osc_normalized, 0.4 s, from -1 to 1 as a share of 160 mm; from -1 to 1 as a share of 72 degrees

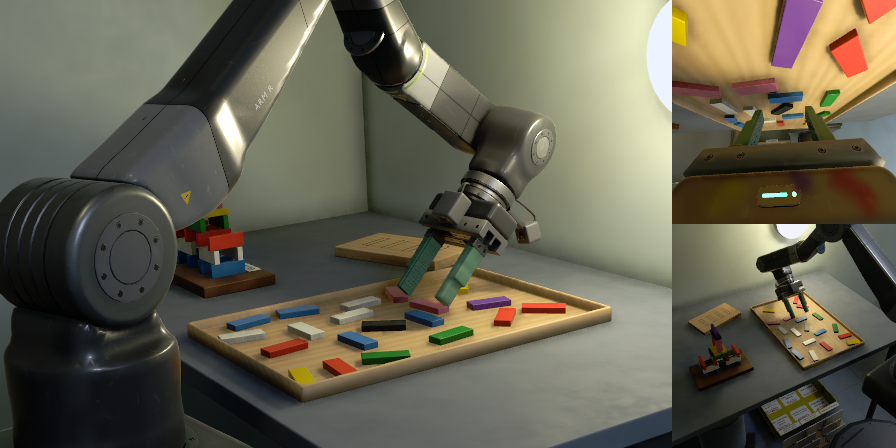R 542 94 844, -70 4 -71, -6 -100 0, 60. Camera -334 -836 1194, 61 76 -20, 77 -63 -5

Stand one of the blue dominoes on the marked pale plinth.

[-0.005, -0.022, -0.038, 0.004, 0.009, -0.007, -0.09]
